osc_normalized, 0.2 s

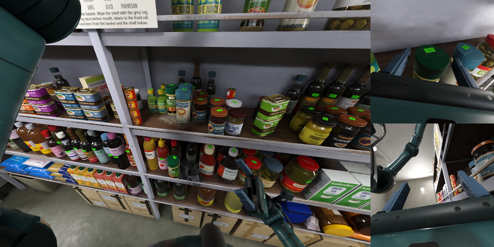R 364 -115 1083, 12 65 75, 98 -18 -1, 100. L 605 -94 1593, 80 -57 -20, -58 -81 1, 86. Base. Head 10 35. Camera 116 15 1439, 81 14 -57, 17 -98 0

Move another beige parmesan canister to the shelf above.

[0.000, 0.000, 0.000, 0.000, 0.000, 0.000, -0.82, 0.000, 0.000, 0.000, 0.000, 0.000, 0.000, -0.64, 0.000, 0.000, 0.000, 0.000, 0.000]
